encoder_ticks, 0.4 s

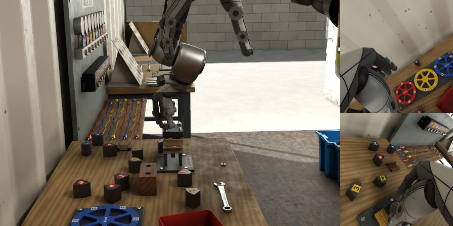R joints 98 40 -117 101 -109 77 -35, 573 -192 978, 0 0 -100, 51 -86 0, 0, tips 18 38 123, 19 61 124, 7 49 68, -11 47 60. L joints 85 102 -67 122 -92 67 -135, 500 344 1265, 0 0 -100, -100 0 0, 104, tips 9 10 133, 25 -112 135, 6 -113 135, -11 -113 131. Torso joints 834. Base. Camera 570 1071 1349, -1 -97 -25, -100 2 -2
3168,2505,717,3196,813,2924,1647,0,18,38,123,19,61,124,7,49,68,-11,47,60,3019,3212,1284,3433,999,2810,507,104,9,10,133,25,-112,135,6,-113,135,-11,-113,131,834,0,0,2048

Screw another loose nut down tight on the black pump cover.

3092,2464,771,2957,1127,3081,1932,0,18,49,118,21,52,119,7,49,68,-11,47,60,3020,3214,1286,3435,1001,2812,507,104,9,10,133,25,-112,135,6,-113,135,-11,-113,131,833,0,0,2048
